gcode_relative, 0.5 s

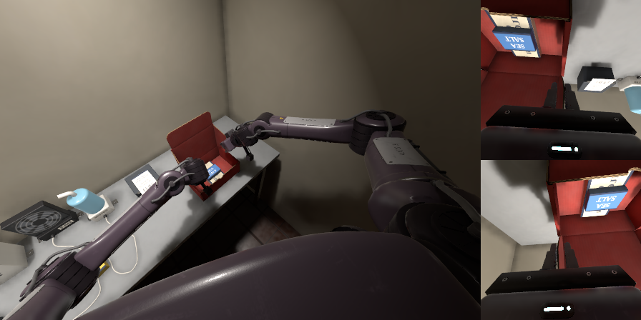R 639 -116 154, 58 30 -76, -46 89 0, 15. L 541 82 153, 58 28 -76, -44 90 0, 14. Base. Camera 126 -23 739, 56 -18 -81, -30 -95 0

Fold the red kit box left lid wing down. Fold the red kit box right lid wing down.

T1 G91 G1 X-4.0 Y5.5 Z0.0 A0.1 B0.1 C-4.3 S11.7
T2 G91 G1 X1.8 Y-7.6 Z-0.6 A-0.1 B-0.3 C4.5 S12.1
